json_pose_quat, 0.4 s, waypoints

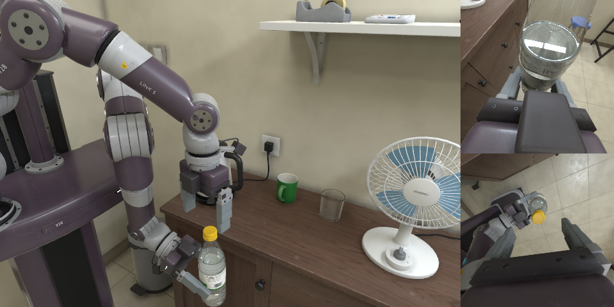R 408 76 1087, 0 1 -100, 98 -18 0, 94. L 411 86 880, 88 9 -46, 9 -100 -2, 61. Camera 719 -331 1476, -47 77 -43, 85 52 0
{"right": {"position": [0.408, 0.076, 1.087], "rotation": [0.003, -0.767, -0.641, -0.001], "gripper": 0.094}, "left": {"position": [0.411, 0.086, 0.880], "rotation": [0.034, -0.854, -0.033, -0.519], "gripper": 0.061}}

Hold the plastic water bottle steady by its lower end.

{"left": {"position": [0.410, 0.087, 0.881], "rotation": [0.099, -0.841, -0.137, -0.513], "gripper": 0.055}}
